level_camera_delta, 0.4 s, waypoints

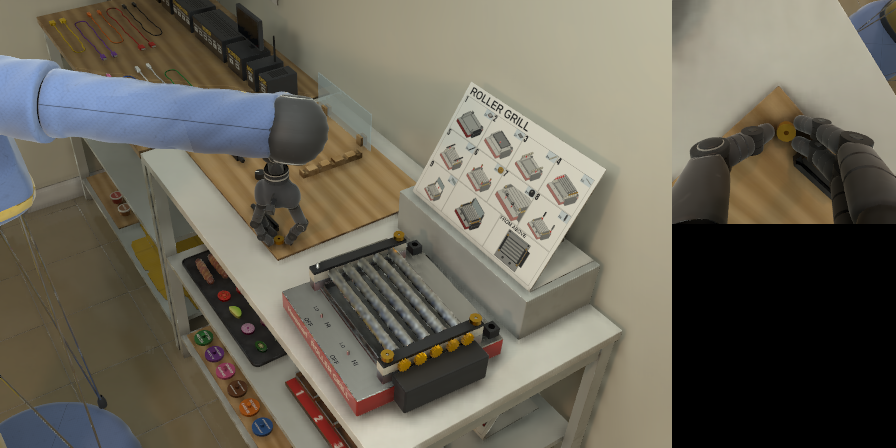R -139 1250 1489, 0 100 0, -97 0 22, 23, tips 0 -24 177, 15 22 178, -15 22 178. Base. Camera 2160, 0 63 78, 100 0 0

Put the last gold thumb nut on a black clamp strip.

R499501500500500501477t500525489i500481492m500481492 B500500500
